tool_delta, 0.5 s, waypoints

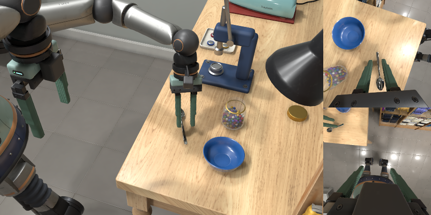R -197 467 445, 0 100 0, -33 0 -94, 80. L 71 737 670, 3 94 -34, -99 0 -11, 27. Camera 792, 0 71 70, 100 0 0

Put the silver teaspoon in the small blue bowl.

R500500500 L491502540
